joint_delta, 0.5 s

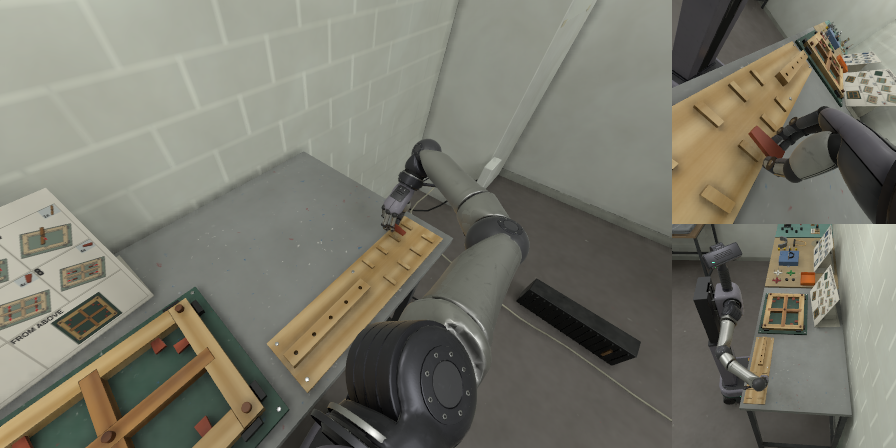R joints 123 108 60 63 -67 -105 -116, 230 -555 48, 0 0 -100, 22 98 0, 16, tips 13 23 104, 20 51 106, 5 52 105, -9 36 48. Torso joints 776. Base. Head -56 48. Camera 93 -69 589, 37 -55 -74, -83 -56 0

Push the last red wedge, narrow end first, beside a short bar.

R495501545511490469524486t501509498i499495499m500495498r500500500 B500500500
